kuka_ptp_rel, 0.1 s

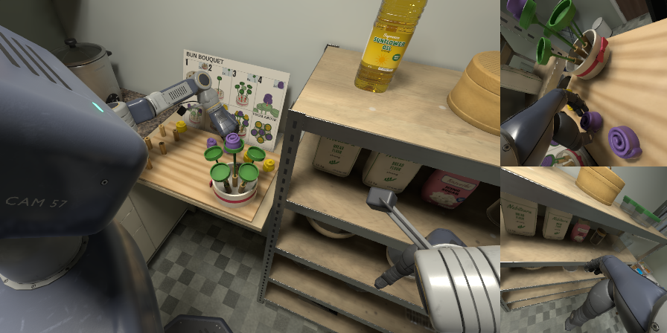R joints 71 93 -51 121 81 -94 61, 422 -241 285, 9 14 -99, 98 -18 6, 96, tips 15 -12 123, 21 106 124, 4 106 125, -13 107 122, -28 104 102. L joints 60 77 -80 50 113 -88 -113, 536 399 52, 26 -2 -97, 10 100 0, 34, tips 15 -23 124, 24 -72 125, 7 -72 125, -9 -41 60, -21 -40 54. Torso joints 620. Base. Camera 97 -196 699, 47 50 -72, 75 -66 3

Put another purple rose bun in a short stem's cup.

R: PTP_REL {A1 -0.03, A2 0.06, A3 0.04, A4 -0.06, A5 0.04, A6 -0.02, A7 -0.01}
L: PTP_REL {A1 0.15, A2 0.69, A3 0.00, A4 0.39, A5 0.50, A6 -0.29, A7 0.53}
L: GRIP(19.5)
